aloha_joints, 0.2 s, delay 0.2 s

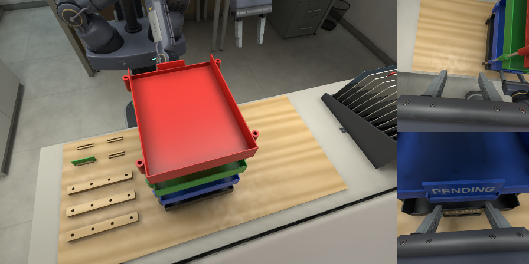R joints -77 85 -52 96 16 5 44, 528 85 68, 71 -6 -71, 0 -100 8, 79. L joints 5 7 -2 91 -18 55 -4, 505 343 352, 42 0 -91, 1 -100 0, 60. Torso joints 586. Base. Camera 1012 9 749, -50 17 -85, 29 96 3
[0.084, 0.127, -0.040, 1.588, -0.318, 0.958, -0.073, 0.54, -1.342, 1.492, -0.899, 1.676, 0.271, 0.080, 0.770, 0.72, 0.586, 0.000, 0.000, 0.000]

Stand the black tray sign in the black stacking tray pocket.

[0.084, 0.127, -0.040, 1.588, -0.318, 0.958, -0.073, 0.54, -1.347, 1.522, -0.900, 1.661, 0.280, 0.084, 0.782, 0.68, 0.586, 0.000, 0.000, 0.000]
